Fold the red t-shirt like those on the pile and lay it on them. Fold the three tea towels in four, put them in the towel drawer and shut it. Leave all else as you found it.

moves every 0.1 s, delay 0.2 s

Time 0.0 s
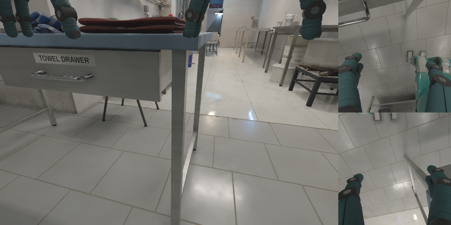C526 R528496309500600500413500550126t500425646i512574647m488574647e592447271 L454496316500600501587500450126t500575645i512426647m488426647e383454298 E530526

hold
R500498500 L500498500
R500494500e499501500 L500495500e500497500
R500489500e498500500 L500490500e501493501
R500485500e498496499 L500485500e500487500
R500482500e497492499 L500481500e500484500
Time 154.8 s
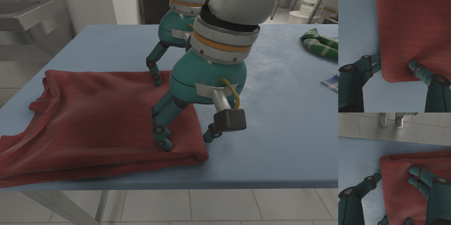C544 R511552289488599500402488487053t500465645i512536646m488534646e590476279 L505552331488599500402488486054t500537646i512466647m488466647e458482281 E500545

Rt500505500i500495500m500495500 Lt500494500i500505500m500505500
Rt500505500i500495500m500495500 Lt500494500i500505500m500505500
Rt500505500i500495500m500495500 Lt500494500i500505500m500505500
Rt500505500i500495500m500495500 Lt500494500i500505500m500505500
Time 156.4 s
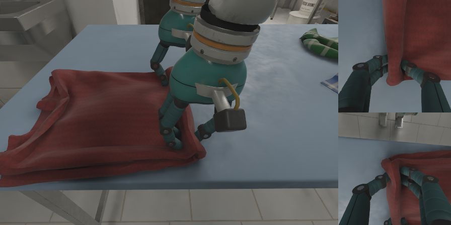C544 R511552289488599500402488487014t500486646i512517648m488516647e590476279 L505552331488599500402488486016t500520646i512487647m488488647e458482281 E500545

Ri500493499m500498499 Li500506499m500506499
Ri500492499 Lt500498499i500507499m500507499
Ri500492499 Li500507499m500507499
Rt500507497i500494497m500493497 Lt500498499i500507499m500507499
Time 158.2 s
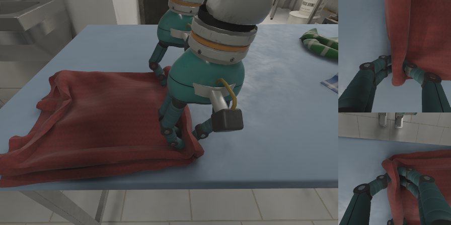C544 R511552289488599500402488487006t500488645i512511647m488512646e589476279 L504552331488599500402488486006t500520645i512496646m488497646e457483281 E500545

R498502499 L498502501
hold
L498502500
R498502500
L498502500
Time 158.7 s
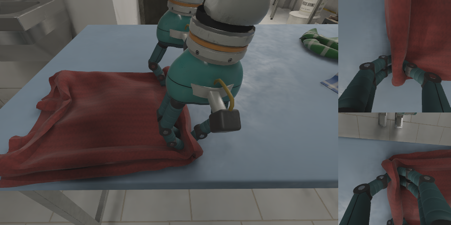C544 R510552289488599500402488487006t500488645i512511647m488512646e589477279 L504552331488599500402488487006t500520645i512496646m488497646e457483281 E500545

hold
R499502499 L497502501
R498502499
L498502500
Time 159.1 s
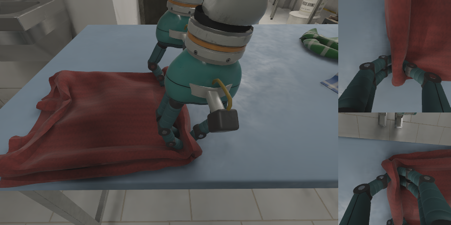C544 R510552289488599500402488487006t500488645i512511647m488512646e588477279 L504552331488599500402488487006t500520645i512496646m488497646e457483281 E500545

L498502500
R499503500
R498503500 L498502500
hold
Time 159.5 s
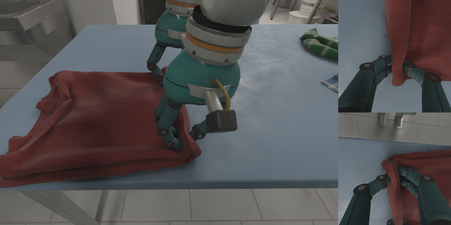C544 R509552289488599500402488487006t500488645i512511646m488512646e588477280 L503552331488599500402488486006t500520645i512496646m488497646e456483281 E500545

L498502501
hold
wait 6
R498498499500500498500 L498498501500500498500
R497493499500500496500 L497493501500500495500
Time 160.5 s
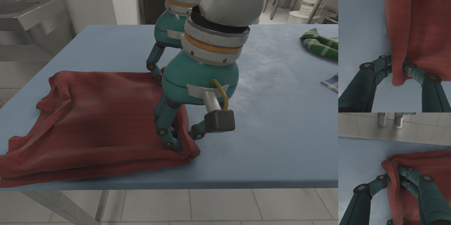C544 R509552289488599500402488487006t500488645i512511646m488512646e588477280 L503552331488599500402488486006t500520645i512496646m488497646e456483281 E500545

R497490499500500494500 L496490501500500494500
R497489500500500494500 L496489501500500495500
R497489500500499495500 L498489501500500495500
R497489499500500495500 L498489501500500495500
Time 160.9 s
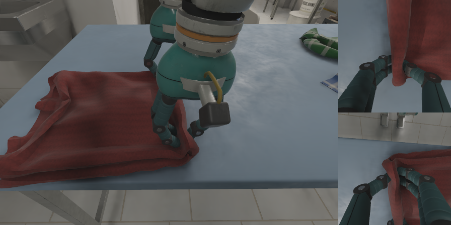C544 R508549289493600500401493487006t500488645i512511646m488512646e585475281 L502549331493600500401493486006t500520645i512496647m488497646e451483282 E500545

R496486500 L496486501500500497500i500519489
R495484500 L494483500
R494483500 L495482500
R494483500 L495483500e493489502
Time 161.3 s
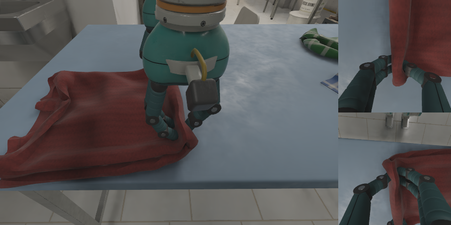C544 R507544289500600501401500487006t500488645i512511646m488512646e580471283 L501544331500600500401500486006t500520645i512496647m488497646e445481283 E500545

R495482500 L494483501e493488502
R495482500 L494483501
R494483500 L494483501
R494483501 L495482501
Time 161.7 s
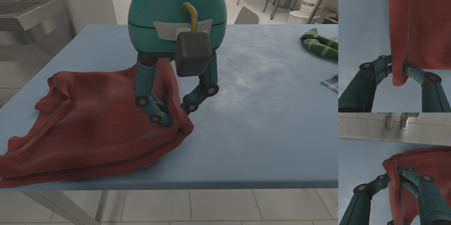C544 R505536289500600501401500487006t500488645i512511646m488512646e578467284 L499536331500600500401500486006t500520645i512496647m488497646e441477284 E500545

R495483501 L494482500
R495484500 L494484500
R497490500 L497490501
hold
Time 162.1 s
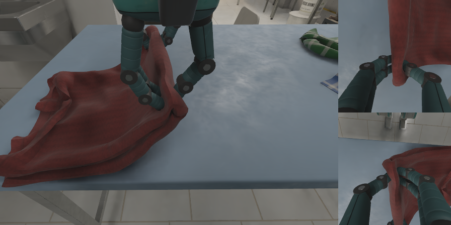C544 R502528289500600500401500487006t500488645i512511646m488512646e576463284 L496528331500600500401500487006t500520645i512496647m488497646e438473284 E500545

R500500500
hold
hold
R497490501501498499500 L495490500501499500500
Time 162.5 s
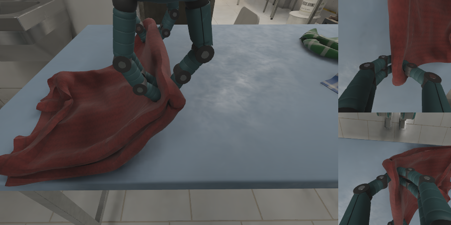C544 R501525289500600500401500487006t500488645i512511646m488512646e576461285 L495525332500600500401500487006t500520645i512496647m488497646e438472284 E500545

R494479502502497499500 L490479501502497500500
R493474503502497500500e494481501 L488474502503497499500
R494476502502497500500 L488476501502497499500
R494476503503497500500 L489476502502497500500
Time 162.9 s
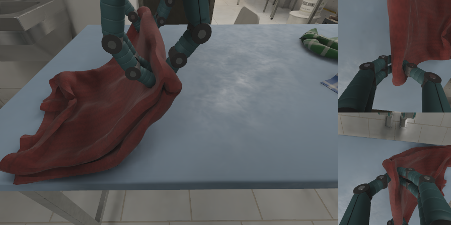C544 R499519290500600502401501484006t500488645i512511646m488512646e574458285 L493519332500600502401500484006t500520645i512496646m488497646e435470284 E500545

R493475502503497499500 L489475502503497500500
R493476502502497499500 L489475502503497500500
R493476502502496500500 L489476502502497500500
R494475503503496500500 L489476502502496500500
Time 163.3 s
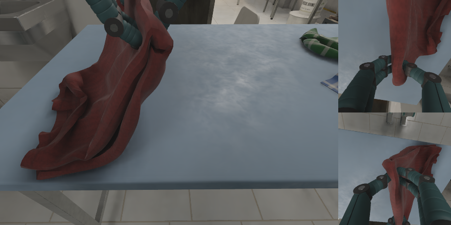C544 R496508291500600506402502480006t500488645i512511646m488512646e571451285 L487508333500600507402502480006t500520645i512496646m488497646e430465284 E500545

R494476503503497500500 L489476502503496500500
R496476505504495499500 L489476502504495499500e490485497
R500477507505492498500 L489477503504493499500e489486497
R502478509505491498500 L489477504505492499500
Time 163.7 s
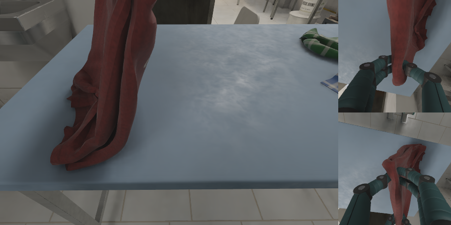C544 R494497292500599510403503474006t500488645i512511646m488512646e569445285 L483497333500599511404503474006t500520645i512496646m488497646e426460284 E500545

R502479510505492498500 L489480504505491499500
R501476510506492498500 L490476505505491498500
R501477508505492498500 L490477504505492498500
R501478508505491498500 L490479503505492499500e491484495
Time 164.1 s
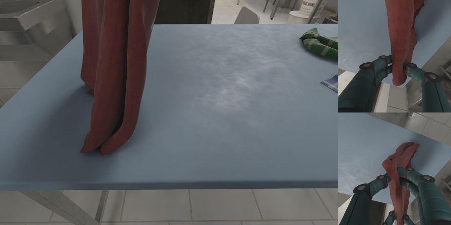C544 R494487296501598518408508463006t500488645i512511646m488512646e568438283 L478487335500598518408507462006t500520645i512497646m488497646e421454282 E500545

R501478509505491498500 L490478504506491499500i500518490e490479494
R502477509506492499500 L490477504506491498500e491482494
R503479509505492498500 L490479503505491498500
R505483509505491497500 L494482501504491497500
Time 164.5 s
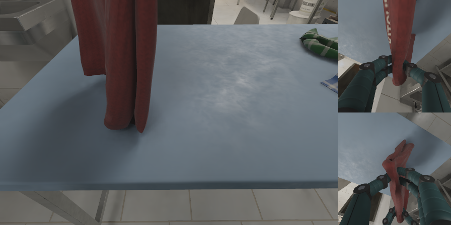C544 R495477300501597526413514452006t500489645i512511646m488512646e568433282 L473477337500596527413513452006t500520645i512497646m488497646e417447281 E500545

R508487509505490496500 L498487499504491496500
R511488509504490496500 L500489498505490496500
R512488509504490496500 L501489498505490496500
R511489509505490496500 L501489498504490496500
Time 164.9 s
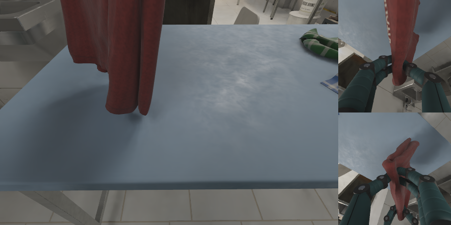C544 R498470305501594533422521441006t500489645i512511646m488512647e570429280 L471470337501594533422521441006t500520645i512497646m488497646e415444279 E500545

R511489509505490495500 L500489498504490496500
R511489510504490495500 L500489497504490496500
R511489509504490496500 L500489497504490496500
R511489509504490496500 L500489498504490496500
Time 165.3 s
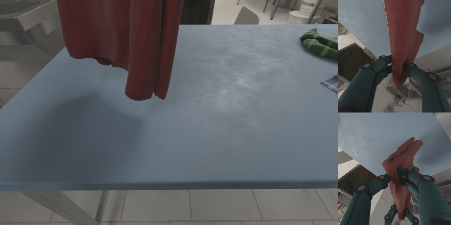C544 R503465309501592540433530432005t500489645i512511646m488512646e574427279 L471465336501592539433530432005t500519645i512497646m488497646e413442278 E500545

R511489509505490496500 L501489498504490496500
R510489509505490496500 L501489497504490496500
R511489510504490495500 L501489497505490496500
R510492510504490494500 L502492497505490495500
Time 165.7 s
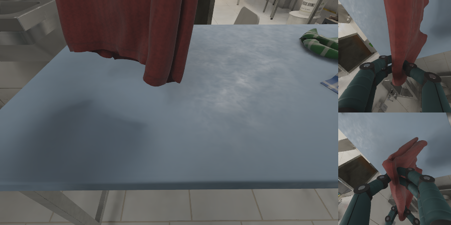C544 R507460313500589546446539425005t500489645i512511646m488512646e579426277 L472460335500589545446538425005t500519645i512497646m488497646e412441277 E500545

R510495510504491494500 L504495496504491494500
R509497511504491494500 L505497496504491494500
R509496511505491494500 L506496496504491494500
R509496511505492494500 L506496496504491494500
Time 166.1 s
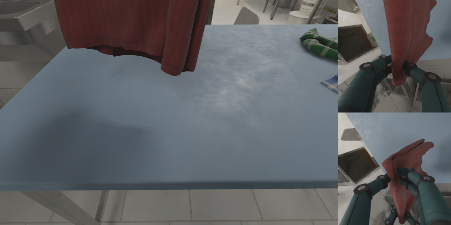C544 R512457318501586551462547421005t500489645i512511646m488512646e583425276 L473457334501586551461547421005t500519645i512497646m488497646e412440277 E500545

R510497511504492494500 L506496496504491494500
R510497511504491494500 L505497496504491494500e499497499
R509496511505491494500e510497495 L506497495505492494500
R509496510505491494500 L506496495505492494500
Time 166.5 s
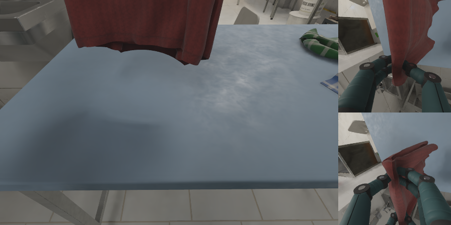C544 R516456323501582557477555420005t500489645i512511646m488512646e586425275 L476455332501583556477555420005t500519645i512497646m488497646e412440277 E500545

R509495510504491494500 L505496496504491494500e501495499
R509497511504491494500 L505497496504491494500e500490497
R509497511504492495500 L505497496504492494500e500491498
R506498506503495496500 L503498497502495496500
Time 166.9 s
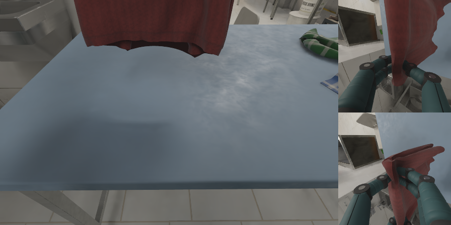C544 R520454328500578562493562422005t500489645i512511646m488512646e590424273 L478454331500578562493562422005t500519645i512497646m488497646e412439277 E500545

L501499499
L500498500
hold
hold
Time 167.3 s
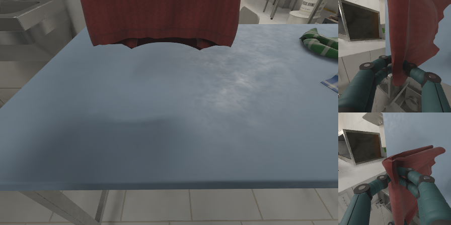C544 R522453330500576565501565424005t500489645i512510646m488512646e592425272 L479453330500577564501564423005t500519645i512497646m488497646e412436276 E500545

hold
hold
hold
hold
